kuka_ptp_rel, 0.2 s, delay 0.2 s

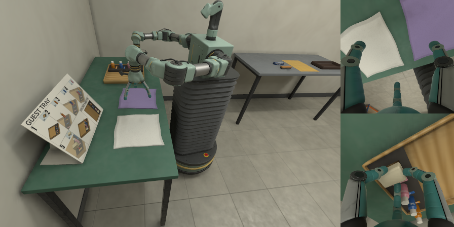R joints 66 74 -67 88 -132 109 133, 445 -527 80, 0 0 -100, 90 43 0, 39, tips 0 -32 146, 19 11 146, -24 14 146. L joints 98 29 -94 94 -119 109 -61, 524 131 169, 0 0 -100, 0 -100 0, 142, tips 0 82 147, 71 -41 147, -71 -41 147. Torso joints 339. Base. Camera 591 984 715, -25 -73 -64, -96 27 7

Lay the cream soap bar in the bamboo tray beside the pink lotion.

R: PTP_REL {A1 0.01, A2 -0.13, A3 -0.15, A4 -0.01, A5 -0.43, A6 0.05, A7 0.37}
R: GRIP(23.7)
